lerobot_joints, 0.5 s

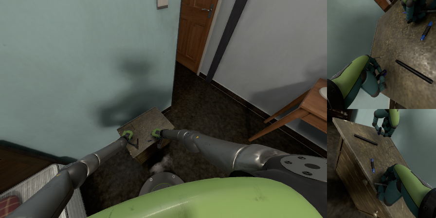R joints 37 -2 -114 14 21 9 50, 500 -52 -5, 8 -6 -99, 66 75 1, 5, tips 17 32 106, 18 60 107, 6 43 75, -10 40 66, -22 39 60. L joints 34 16 -86 40 -12 -17 66, 539 175 25, 13 23 -97, -88 47 0, 3, tips 18 -34 106, 18 -59 107, 7 -45 63, -10 -43 56, -22 -42 51. Camera 120 -18 949, 57 -15 -81, -25 -97 0
{"right_j1.pos": 36.8, "right_j2.pos": -2.1, "right_j3.pos": -114.0, "right_j4.pos": 13.7, "right_j5.pos": 21.0, "right_j6.pos": 9.3, "right_j7.pos": 50.1, "right_grip.pos": 5, "right_thumb_x.pos": 17.3, "right_thumb_y.pos": 32.2, "right_thumb_z.pos": 105.9, "right_index_x.pos": 18.2, "right_index_y.pos": 60.2, "right_index_z.pos": 106.5, "right_middle_x.pos": 6.2, "right_middle_y.pos": 43.4, "right_middle_z.pos": 74.6, "right_ring_x.pos": -9.7, "right_ring_y.pos": 40.4, "right_ring_z.pos": 66.0, "right_little_x.pos": -21.5, "right_little_y.pos": 39.4, "right_little_z.pos": 59.7, "left_j1.pos": 34.3, "left_j2.pos": 16.4, "left_j3.pos": -86.2, "left_j4.pos": 39.6, "left_j5.pos": -11.6, "left_j6.pos": -17.4, "left_j7.pos": 65.7, "left_grip.pos": 3, "left_thumb_x.pos": 17.6, "left_thumb_y.pos": -33.7, "left_thumb_z.pos": 106.5, "left_index_x.pos": 18.3, "left_index_y.pos": -58.7, "left_index_z.pos": 107.2, "left_middle_x.pos": 6.7, "left_middle_y.pos": -45.0, "left_middle_z.pos": 62.9, "left_ring_x.pos": -10.0, "left_ring_y.pos": -43.4, "left_ring_z.pos": 55.7, "left_little_x.pos": -21.8, "left_little_y.pos": -41.9, "left_little_z.pos": 51.0}

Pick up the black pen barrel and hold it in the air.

{"right_j1.pos": 36.6, "right_j2.pos": -0.2, "right_j3.pos": -110.9, "right_j4.pos": 17.4, "right_j5.pos": 21.4, "right_j6.pos": 7.1, "right_j7.pos": 46.4, "right_grip.pos": 0, "right_thumb_x.pos": 17.3, "right_thumb_y.pos": 37.2, "right_thumb_z.pos": 106.2, "right_index_x.pos": 18.3, "right_index_y.pos": 55.0, "right_index_z.pos": 108.1, "right_middle_x.pos": 5.3, "right_middle_y.pos": 43.5, "right_middle_z.pos": 74.4, "right_ring_x.pos": -10.6, "right_ring_y.pos": 40.4, "right_ring_z.pos": 66.1, "right_little_x.pos": -21.1, "right_little_y.pos": 39.6, "right_little_z.pos": 59.9, "left_j1.pos": 34.4, "left_j2.pos": 16.3, "left_j3.pos": -86.2, "left_j4.pos": 39.6, "left_j5.pos": -11.5, "left_j6.pos": -17.3, "left_j7.pos": 65.7, "left_grip.pos": 0, "left_thumb_x.pos": 18.0, "left_thumb_y.pos": -38.4, "left_thumb_z.pos": 104.1, "left_index_x.pos": 19.1, "left_index_y.pos": -53.2, "left_index_z.pos": 104.7, "left_middle_x.pos": 6.7, "left_middle_y.pos": -45.1, "left_middle_z.pos": 63.0, "left_ring_x.pos": -10.1, "left_ring_y.pos": -43.7, "left_ring_z.pos": 55.4, "left_little_x.pos": -21.4, "left_little_y.pos": -41.9, "left_little_z.pos": 51.0}
